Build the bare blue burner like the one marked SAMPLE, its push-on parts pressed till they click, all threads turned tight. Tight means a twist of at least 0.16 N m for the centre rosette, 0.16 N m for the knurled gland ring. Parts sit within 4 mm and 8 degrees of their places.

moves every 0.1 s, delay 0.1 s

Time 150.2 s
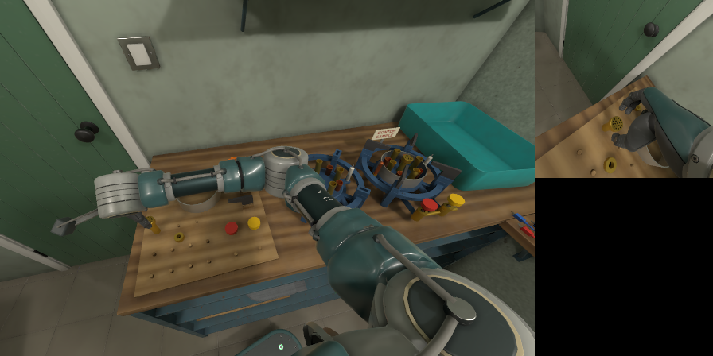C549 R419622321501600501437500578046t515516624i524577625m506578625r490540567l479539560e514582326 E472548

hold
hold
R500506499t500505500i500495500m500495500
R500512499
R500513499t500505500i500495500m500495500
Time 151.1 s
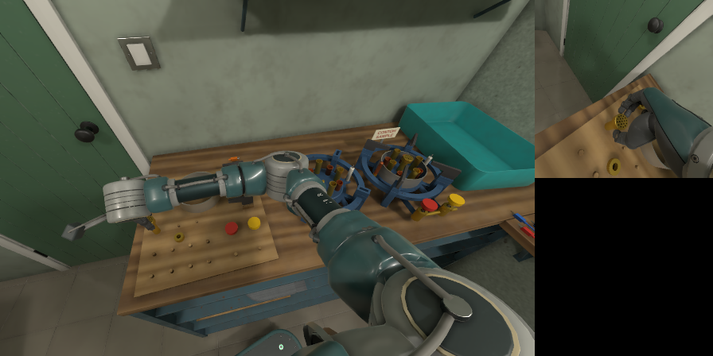C549 R419627322501600501437500578031t515523625i524569625m506570625r490540567l479539560e515585325 E472548

Rt500502500i500499500m500495500
Rt500502499i500498499m500499499
Rt500507498i499497499m500498499r500500498l500500498
Rt501510498i499495499m500498499r500500497l501500497
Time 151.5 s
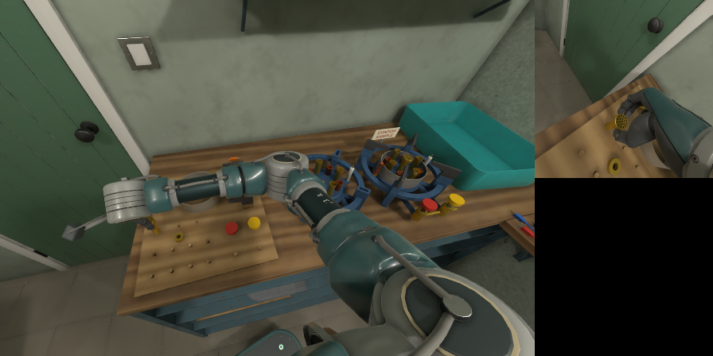C549 R419628321501600501437500578028t515524625i524567626m506566626r490540567l479539560e515585325 E472548

Rt501515497i499493499m500494498r500500497
Rt502519495i499490498m499491497r500500497l501501497
Rt502519494i498489497r500500497
R499499499t502521494i498488496m500489496r500500497l500500498
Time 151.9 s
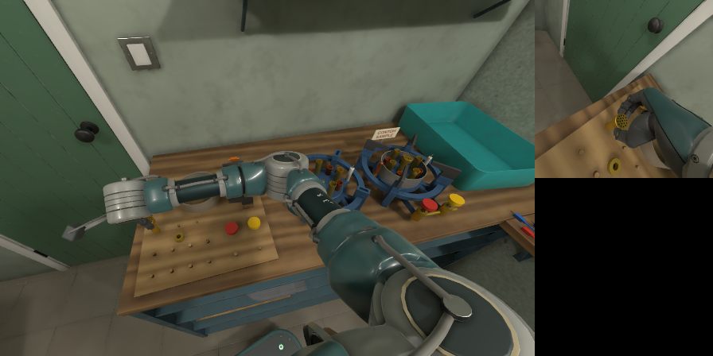C549 R419628321501600501437500578025t515527624i524567626m506566625r490540563l479539557e515585325 E472548

R499497499i498487496r500500497l500500498
R500494499t501522493r500500497l500500498
R500489499l500501498
R501484499t502523493m499489496r500501498l500501498e500490504
